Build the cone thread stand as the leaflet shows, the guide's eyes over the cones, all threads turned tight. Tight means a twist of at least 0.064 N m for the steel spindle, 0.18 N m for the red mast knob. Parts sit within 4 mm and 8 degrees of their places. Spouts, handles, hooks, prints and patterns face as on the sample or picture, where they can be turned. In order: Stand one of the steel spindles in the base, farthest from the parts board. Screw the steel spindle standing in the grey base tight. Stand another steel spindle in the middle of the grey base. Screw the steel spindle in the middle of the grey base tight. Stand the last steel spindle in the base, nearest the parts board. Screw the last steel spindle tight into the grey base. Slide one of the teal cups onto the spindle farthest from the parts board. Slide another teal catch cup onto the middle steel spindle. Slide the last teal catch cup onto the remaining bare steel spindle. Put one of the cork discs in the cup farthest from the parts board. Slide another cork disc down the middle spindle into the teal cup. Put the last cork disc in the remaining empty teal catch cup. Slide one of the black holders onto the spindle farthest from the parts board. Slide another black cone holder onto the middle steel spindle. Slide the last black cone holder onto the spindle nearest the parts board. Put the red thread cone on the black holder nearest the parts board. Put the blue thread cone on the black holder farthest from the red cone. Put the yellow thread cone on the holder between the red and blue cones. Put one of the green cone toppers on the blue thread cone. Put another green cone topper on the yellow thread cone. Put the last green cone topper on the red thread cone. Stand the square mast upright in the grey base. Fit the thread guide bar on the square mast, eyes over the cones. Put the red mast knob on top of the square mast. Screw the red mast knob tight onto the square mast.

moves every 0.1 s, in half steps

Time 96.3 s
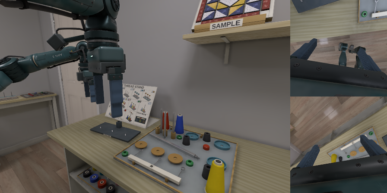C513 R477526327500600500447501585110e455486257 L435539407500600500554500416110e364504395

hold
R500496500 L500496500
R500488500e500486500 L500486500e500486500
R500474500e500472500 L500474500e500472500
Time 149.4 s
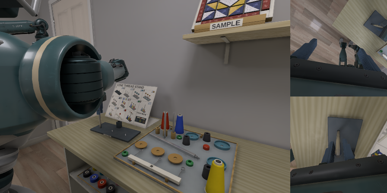C513 R426577464499600500521500598022e469506404 L353501462500600500598500480110e313466403

R500500500500496500500
R499500502500500500478
hold
hold
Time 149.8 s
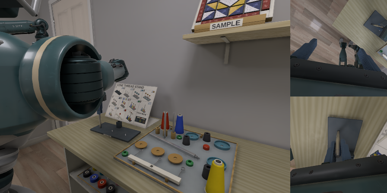C513 R426577464499600500520500598012e469506404 L353501462500600500598500480110e313466403

hold
hold
hold
R502500501500508500500
R500500500500546500500
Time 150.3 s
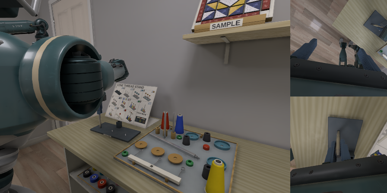C513 R426577464499600500522500598012e469506404 L353501462500600500598500480110e313466403

R500500500497590500500
R499500502497610500500
R500500503497614500500
R502500501496614502500e490488502
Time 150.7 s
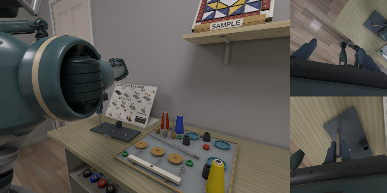C513 R426577464500600501581499559012e469505404 L353501462500600500598500480110e313466403

R504500501496614502500
R503500500496614502500
R503502500495616503500
R504502501496616505500
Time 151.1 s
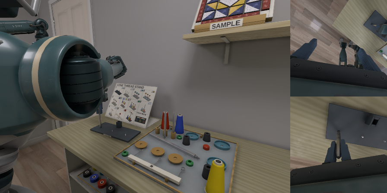C513 R426577464501600501598499480012e466503404 L353501462500600500598500480110e313466403

R503502500497616503500
R504502501499616504500
R504502501499614504500
R503502500499614504500
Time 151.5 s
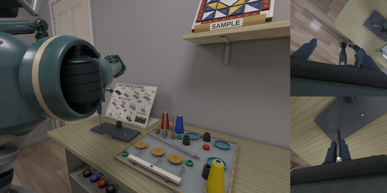C513 R426577464500600500551500414012e466502404 L353501463500600500598500480110e313466403

R501502498499614502500
R501502498499614502500
R503502500498614499500
R503502500497614500500
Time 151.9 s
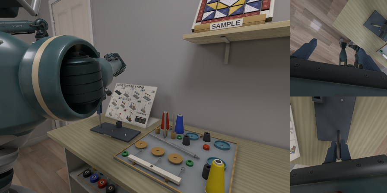C513 R426577464499600500470500405012e466500403 L353501462500600500598500480110e313466403

R500502500497606500510
R499502502497566500509
R499502502497524500500
hold
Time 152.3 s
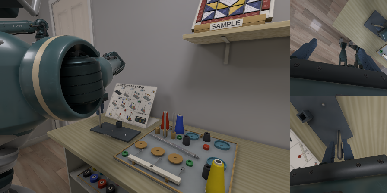C513 R426578464499600501428500431021e465499403 L353501463500600500598500480110e313466403

hold
hold
hold
R509488492500496500500
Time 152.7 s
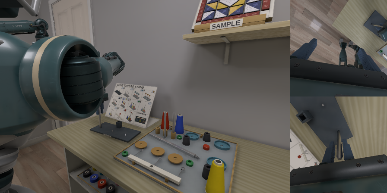C513 R426578464499600500428500431021e465499403 L353501462500600500598500480110e313466403

R519476485500490500500
R534466474500482500500e545452488
R544464464500474500500
R557464459500468500500
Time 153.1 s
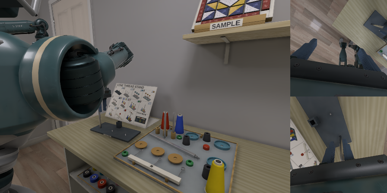C513 R434570458499600500439500420021e474490401 L353501462500600500598500480110e313466403

R564468455500464500509
R569470454500462500500
R571472455500462500500
R571476458500462500500
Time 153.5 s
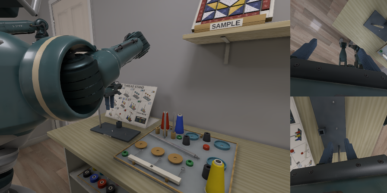C513 R449564448499600500464500407030e491482394 L353501462500600500598500480110e313466403

R574480461501462498500
R575482462500462497500
R576484465498462499500
R577484469500464500500
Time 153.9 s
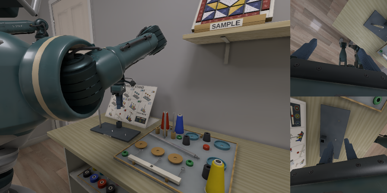C513 R466560440499600500492500400030e506479384 L353501462500600500598500480110e313466403

R579486473500464500500
R580488475500462500500
R579490476501462498500
R581490480500462497500e549522453
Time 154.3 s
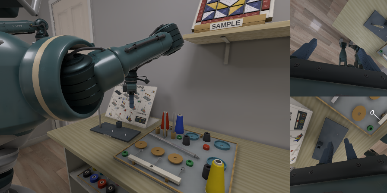C513 R483558434499600501520501402030e518481373 L353501462500600500598500480110e313466403

R583492484500462497500
R583496487500462500500
R581496489500462500500
R582498492501464498500
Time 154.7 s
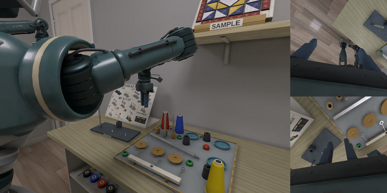C513 R501557432499600500547501411030e527486364 L353501462500600500598500480110e313466403

R582500494501464498500
R585506497498462499500
R582510500498462499500
R572516502501466498500
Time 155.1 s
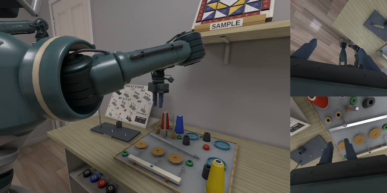C513 R518558431499600500569500427030e531490358 L353501462500600500598500480110e313466403

R564520503501470498500
R547522504500478500500
R531522504500486500500e500504500
R514514502
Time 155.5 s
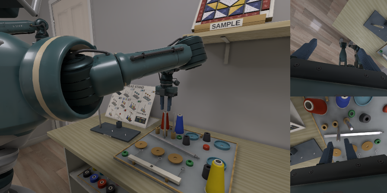C513 R528563431499600500578500438030e532493358 L353501462500600500598500480110e313466403

R504504501501498498500
hold
hold
R497514500498500499500
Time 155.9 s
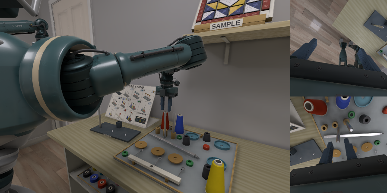C513 R528563432500600500579500438030e532492358 L353501462500600500598500480110e313466403

R496530499
R496546499498500499500
R499554502
R499550502
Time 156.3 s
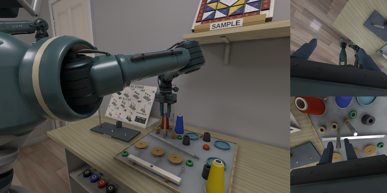C513 R527573432501600499579499439030e531495360 L353501462500600500598500480110e313466403

R500538500
R500522500
R500512500
hold
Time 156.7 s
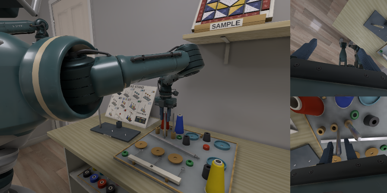C513 R527578432501600499579499439030e531498361 L353501462500600500598500480110e313466403

hold
R500498500500500500470
hold
R500500500
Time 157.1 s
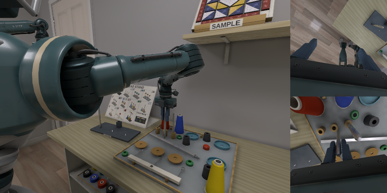C513 R527577432501600499579499439012e531498361 L353501462500600500598500480110e313466403

hold
hold
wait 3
R500490500
R500476500
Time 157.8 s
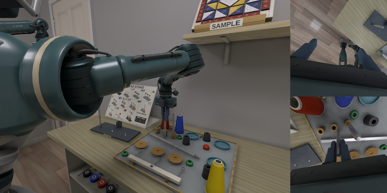C513 R527576432501600499579499439012e531498361 L353501463500600500598500480110e313466403

R496458502500498500500
R485446502500492500500
R465440507500482500500
R448446511500474500500
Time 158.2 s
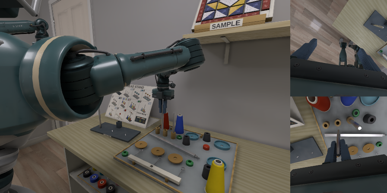C513 R522565433501600499584499446012e531494360 L353501462500600500598500480110e313466403

R437462514500468500500
R432476515500466500500
R429488515500464500500
R430496516500464500500
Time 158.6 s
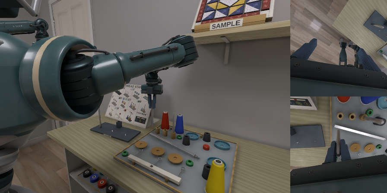C513 R507560436501600499595499469012e528491365 L353501462500600500598500480110e313466403

R430502516502464501500
R432504515502464501500
R430506513500464500500
R429508515500466500500
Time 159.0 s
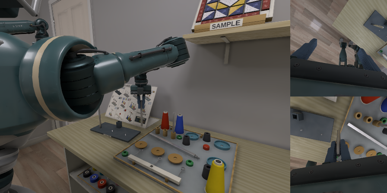C513 R492562439501600500600499496012e523491371 L353501462500600500598500480110e313466403

R430510516500466500500
R430512516500464500500e467500538
R430514513500464500500e466500536
R430514513502466501500e466504536
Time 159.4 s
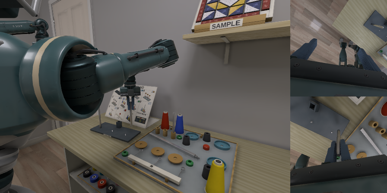C513 R477565442501600500597499522012e516491380 L353501462500600500598500480110e313466403

R430516516502466501500e463508537
R430516516500464500500e460510537
R430516516499464502500e457512537
R432516515499466502500
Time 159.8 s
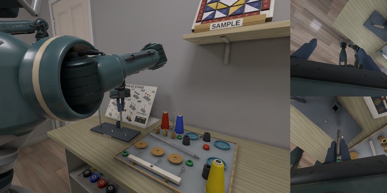C513 R462568446500600499588500547012e508493388 L353501462500600500598500480110e313466403

R438518513502470501500
R447514512502472501500
R461510508500480500500
R473506506500486500500
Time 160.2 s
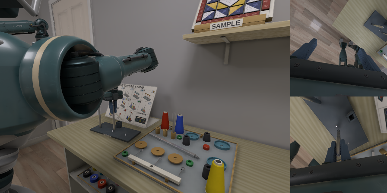C513 R451571448500600500578500562012e500496393 L353501462500600500598500480110e313466403

R487504502
hold
R500498500
hold
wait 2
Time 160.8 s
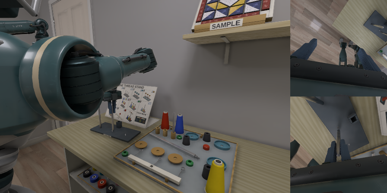C513 R450572448500600500577500564012e499496394 L353501462500600500598500480110e313466403

R493500508
R485502514501500498500
R488504511
R495506506
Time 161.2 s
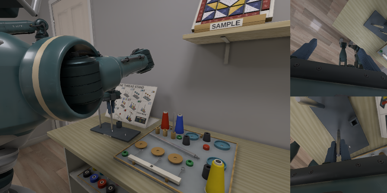C513 R448572450500600500577499564012e496497395 L353501463500600500598500480110e313466403

hold
hold
hold
R500504500
R500510500
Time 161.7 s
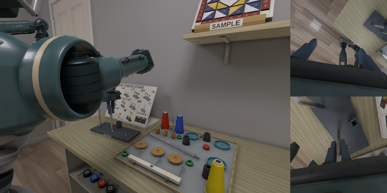C513 R448573451500600500577499564012e496498396 L353501462500600500598500480110e313466403

R498512499
R498510499
R500506500
hold
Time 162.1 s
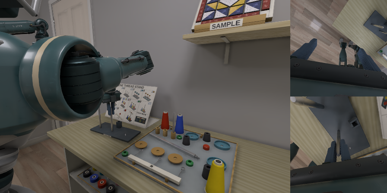C513 R448575451500600500577499564012e495499396 L353501462500600500598500480110e313466403

hold
hold
R501504498500546500500
R501504498499592502500
R500504497499610502500e492488503
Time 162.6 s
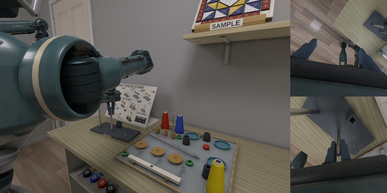C513 R448575451500600501593499536012e495498396 L353501462500600500598500480110e313466403

R500504497499612502500
R501504498499612502500
R501504498499612502500
R500504497499614502500
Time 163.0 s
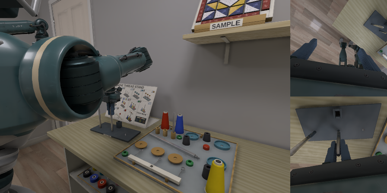C513 R448575451501600501590499456012e494495396 L353501462500600500598500480110e313466403

R500504497499614502500
R500504497499612502500
R500504497500612503500e493482499
R500504497500612503500
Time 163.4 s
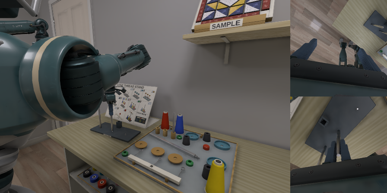C513 R448575451502600500528500404012e492492396 L353501462500600500598500480110e313466403

R500504497500614503500
R500504497500614503500
R500504497500604503510
R500504497500566503500
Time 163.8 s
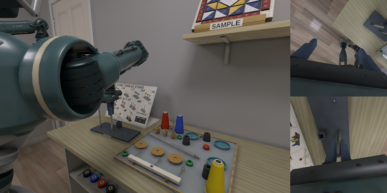C513 R448575451501600500450500413015e490489396 L353501463500600500598500480110e313466403

hold
hold
R500500500500500500500
hold
hold
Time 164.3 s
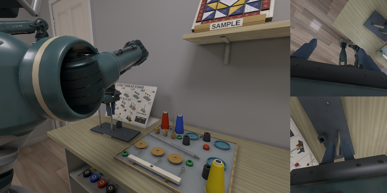C513 R448575450501600500441500419022e490489396 L353501462500600500598500480110e313466403

R500500500500456500500
R502500501500410500500
R502500501500392500500
R500500500503392500500
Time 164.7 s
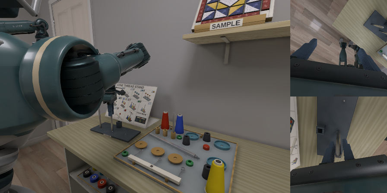C513 R448575451500600500499500400022e491491396 L353501462500600500598500480110e313466403

R500500500503392500500
R500500500500392500500
R500500500500392500500e506510500
R500502500501390498500
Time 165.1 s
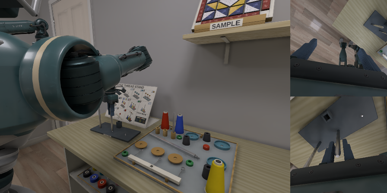C513 R448575451500600500572500430022e493494396 L353501462500600500598500480110e313466403

R500500500501390498500
R500500500500392500500
R502500501500392500500
R500500500501392498500
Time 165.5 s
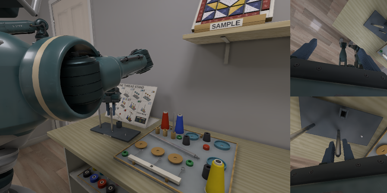C513 R448575451500600500600500504022e495497396 L353501462500600500598500480110e313466403

R500500500501392498500
R500500500500390500500e504506498
R500500500500390500500
R500500500500392500500
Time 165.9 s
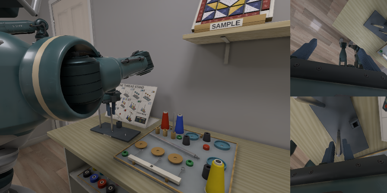C513 R448575450501600500566500575022e495499396 L353501462500600500598500480110e313466403

R500500500500392500500
R502500501500392500500
R500500500501392498500
R500500500501390498500e501500498
